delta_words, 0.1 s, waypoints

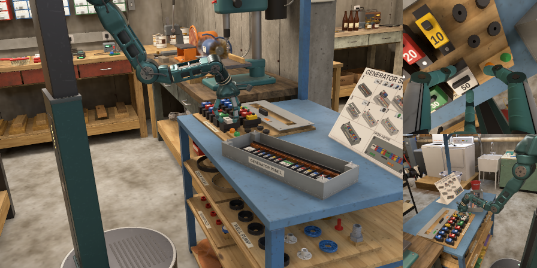R 94 507 1587, 6 98 -17, -65 -9 -76, 61, tips 0 -39 152, 34 19 152, -34 20 152. Base. Camera 576, -2 34 94, 100 6 0

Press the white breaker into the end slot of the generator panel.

R right 0 tipaway 0 open 1t500500500i500500500m500500500 B500500500
